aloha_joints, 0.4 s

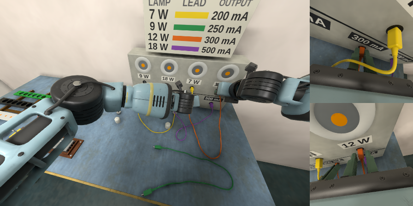R joints 129 62 -101 121 47 -70 -98, 589 -304 142, 71 -10 -69, -19 -98 -6, 22. L joints 120 -7 -108 74 43 -50 -75, 618 -179 54, 67 -37 -64, -18 -92 34, 12. Torso joints 358. Base. Head 0 46. Camera 212 0 460, 70 0 -72, 0 -100 0
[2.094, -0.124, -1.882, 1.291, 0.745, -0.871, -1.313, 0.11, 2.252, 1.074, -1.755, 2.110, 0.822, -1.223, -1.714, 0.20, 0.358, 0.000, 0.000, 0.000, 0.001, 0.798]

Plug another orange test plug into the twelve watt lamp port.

[2.095, -0.123, -1.881, 1.295, 0.751, -0.873, -1.315, 0.20, 2.253, 1.073, -1.755, 2.109, 0.824, -1.223, -1.714, 0.20, 0.358, 0.000, 0.000, 0.000, 0.001, 0.798]
